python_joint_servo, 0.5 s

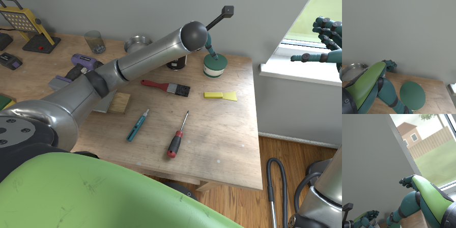R joints 25 14 0 110 65 -50 33, 602 -117 1172, 26 95 -20, 91 -17 38, 96, tips 15 -12 123, 21 106 124, 4 106 125, -13 107 122, -28 104 102. L joints 48 31 -47 106 11 -84 103, 655 148 1032, 48 -37 -80, -70 -71 -9, 96, tips 15 23 117, 21 -117 118, 4 -117 118, -13 -118 115, -28 -115 94. Camera 109 30 1434, 44 23 -87, 46 -89 0
right.servo_j([0.441, 0.248, -0.003, 1.914, 1.131, -0.875, 0.582])
right.gripper.move(0.096)
right.move_thumb(0.015, -0.012, 0.123)
right.move_index(0.021, 0.106, 0.124)
right.move_middle(0.004, 0.106, 0.125)
right.move_ring(-0.013, 0.107, 0.122)
right.move_little(-0.028, 0.104, 0.102)
left.servo_j([0.842, 0.543, -0.819, 1.845, 0.198, -1.473, 1.790])
left.gripper.move(0.096)
left.move_thumb(0.015, 0.023, 0.117)
left.move_index(0.021, -0.117, 0.118)
left.move_middle(0.004, -0.117, 0.118)
left.move_ring(-0.013, -0.118, 0.115)
left.move_little(-0.028, -0.115, 0.094)

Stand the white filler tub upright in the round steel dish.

right.servo_j([0.441, 0.248, -0.003, 1.914, 1.133, -0.875, 0.581])
left.servo_j([0.875, 0.424, -0.918, 1.639, 0.209, -1.385, 1.703])
left.move_index(0.021, -0.116, 0.117)
left.move_middle(0.004, -0.117, 0.119)
